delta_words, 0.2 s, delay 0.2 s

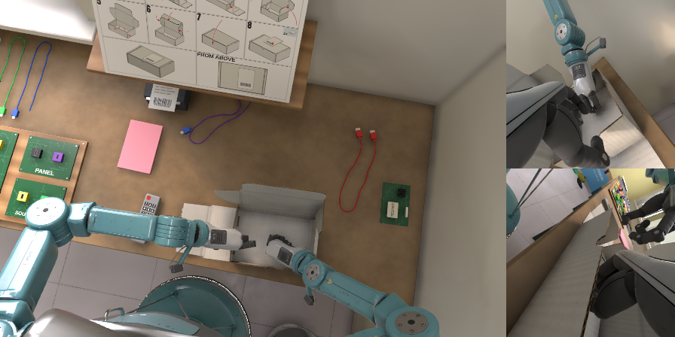R 82 1270 74, 12 93 36, -94 0 33, 0, tips 11 39 122, 22 45 121, 4 49 125. L -45 1204 69, 21 98 0, -98 21 3, 27, tips 16 -17 107, 16 -76 107, 6 -44 74. Base. Camera 1286, 0 98 22, 100 0 0

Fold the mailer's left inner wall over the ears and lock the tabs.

R right 5 down 11 near 2 tipaway 0t501502499i502511505m500499500 L left 66 down 7 away 26 ccw 3i500500500m500500500 B500500500
